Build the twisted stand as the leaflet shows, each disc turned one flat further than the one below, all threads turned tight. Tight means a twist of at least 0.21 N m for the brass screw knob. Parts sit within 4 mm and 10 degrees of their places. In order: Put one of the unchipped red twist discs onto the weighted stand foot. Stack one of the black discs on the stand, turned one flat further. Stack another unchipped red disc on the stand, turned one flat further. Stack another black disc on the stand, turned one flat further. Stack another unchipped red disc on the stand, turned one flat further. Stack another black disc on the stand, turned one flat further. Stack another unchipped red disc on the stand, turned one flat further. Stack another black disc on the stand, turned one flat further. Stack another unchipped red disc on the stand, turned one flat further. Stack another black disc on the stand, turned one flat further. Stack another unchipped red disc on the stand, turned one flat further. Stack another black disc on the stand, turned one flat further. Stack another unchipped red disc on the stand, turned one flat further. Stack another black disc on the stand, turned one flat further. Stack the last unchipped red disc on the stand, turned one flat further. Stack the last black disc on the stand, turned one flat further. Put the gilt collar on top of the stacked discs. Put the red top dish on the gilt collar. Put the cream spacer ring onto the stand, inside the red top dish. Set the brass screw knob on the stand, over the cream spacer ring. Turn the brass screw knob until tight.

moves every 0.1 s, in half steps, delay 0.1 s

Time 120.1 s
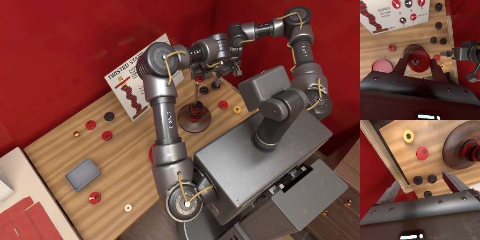C559 R560757466500600500418500443110e615665461 L521716437486591538594500535054e485633377

hold
hold
L502500500
hold
L500500500
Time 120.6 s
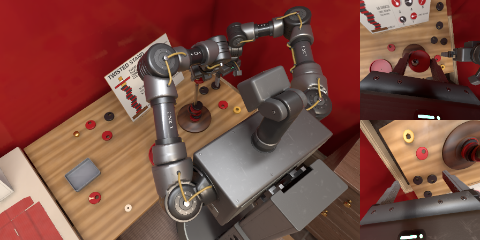C559 R560757466500600500418500443110e615665461 L521718437486591538594500535054e485634378

L498502500
L500506500
L500510500
L500512498
L500512498500502500500
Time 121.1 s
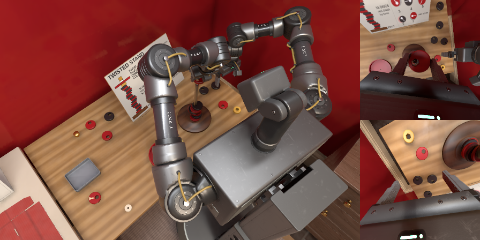C559 R560757466500600500418500443110e615665461 L521720437486591538594500535054e484635378

L500512500
L500512500
L500512500
L500512498
L500512498
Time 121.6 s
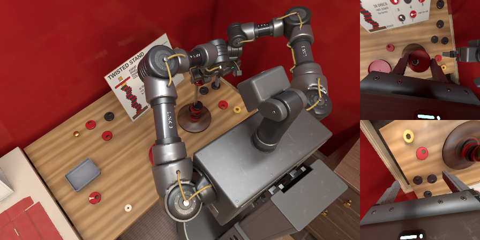C559 R560757466500600500418500443110e615665461 L521723437486591538594500534054e484637379

L500510498
L500508500
L500506500
L500504500
L500504500
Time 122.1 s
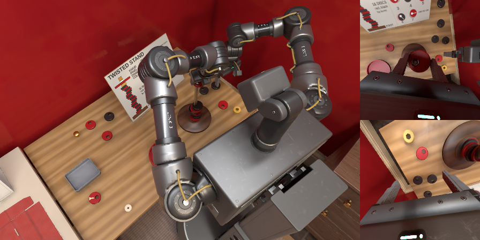C559 R560757466500600500418500443110e615665461 L521725437486591538594500534054e484639380

L500506500
L500508498
L500510500
L500512500
L500508500
